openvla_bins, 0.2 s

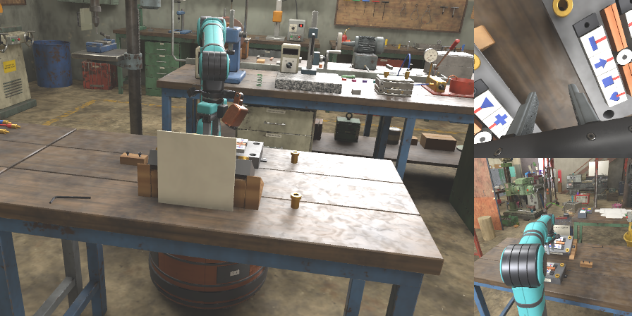R -80 -58 1295, -6 93 37, 41 -31 86, 45. Base. Camera 524, 5 -93 -36

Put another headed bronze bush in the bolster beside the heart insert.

160 138 100 128 128 128 105 128 128 128
